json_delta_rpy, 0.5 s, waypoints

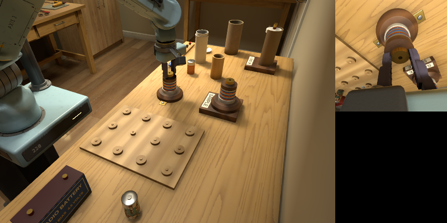R 480 317 99, 0 0 -100, 37 93 0, 28. Camera 785 -280 473, -35 69 -63, 90 44 -2

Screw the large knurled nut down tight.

{"arm": {"position": {"x": -4.8, "y": 3.9, "z": 0.0}, "rotation": {"roll": 0.0, "pitch": -0.1, "yaw": -23.4}, "grip": 0.28}}
